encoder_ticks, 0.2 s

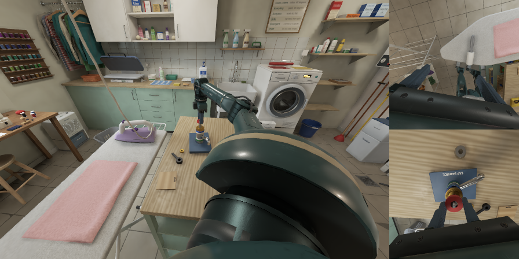R joints 66 73 -50 48 -106 97 110, 407 -678 185, 0 0 -100, -67 74 0, 38. L joints -24 137 37 88 132 -94 25, 436 322 427, 0 0 -100, 0 -100 0, 110. Torso joints 477. Base. Head -58 33. Camera 76 -76 564, 44 -71 -55, -85 -53 0
2797,2875,1477,2595,837,3156,3298,38,1778,3604,2469,3052,3547,974,2330,110,477,0,0,2048,1385,2426

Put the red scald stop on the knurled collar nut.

2794,2877,1477,2600,840,3157,3302,30,1779,3603,2468,3053,3547,974,2330,110,477,0,0,2048,1385,2426
